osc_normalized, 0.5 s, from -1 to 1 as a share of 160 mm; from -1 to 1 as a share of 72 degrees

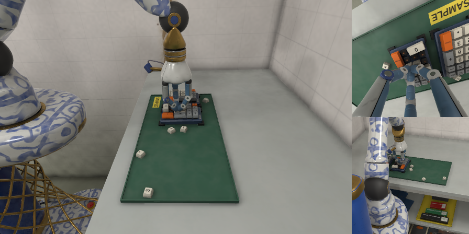R 533 61 54, 0 -1 -100, 79 62 0, 0, tips 0 -6 147, 7 4 147, -5 4 147. Base. Camera 554 -497 372, -4 84 -54, 100 3 -3

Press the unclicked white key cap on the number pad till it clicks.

[0.002, -0.016, 0.061, 0.000, 0.000, 0.000, 0.88, 0.000, -0.110, 0.018, 0.103, 0.064, 0.029, -0.112, 0.067, 0.029, 0.000, 0.000, 0.000]
